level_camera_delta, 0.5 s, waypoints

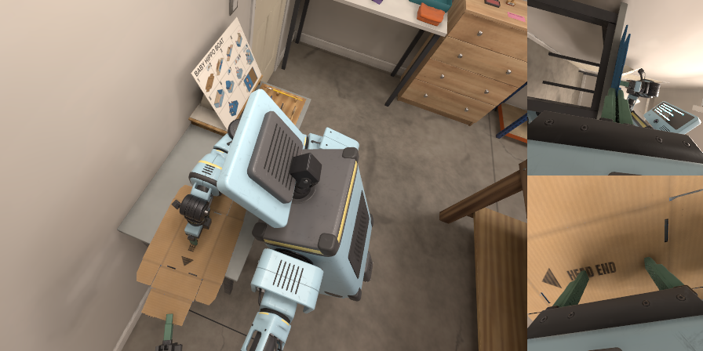R -124 1005 316, 0 100 -1, 28 1 96, 100. L -190 1020 17, -6 0 100, 0 -100 0, 2. Base. Camera 1881, 10 87 49, 99 -12 0

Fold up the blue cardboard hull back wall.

R500508500500501499500 L503496462500502500528 B500500500
